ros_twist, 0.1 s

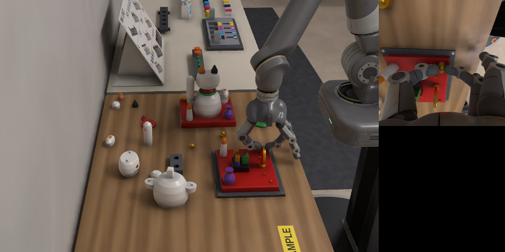R 381 160 37, -2 -1 -100, -100 1 2, 10, tips 0 -18 157, 30 95 176, 0 15 159, -30 94 176. Base. Camera 647 1365 904, -3 -84 -54, -100 4 0

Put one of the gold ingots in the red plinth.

twist: {linear: {x: -0.001, y: 0.003, z: 0.008}, angular: {x: 0.00, y: 0.00, z: 0.00}}
gripper: {position: 0.012}
thumb: {thumb_x: 0.000, thumb_y: -0.017, thumb_z: -0.005}
index: {index_x: 0.000, index_y: 0.000, index_z: 0.000}
middle: {middle_x: 0.000, middle_y: 0.016, middle_z: 0.004}
ring: {ring_x: 0.000, ring_y: 0.000, ring_z: 0.000}
cmd_vel: {linear: {x: 0.000, y: 0.000}, angular: {z: 0.00}}
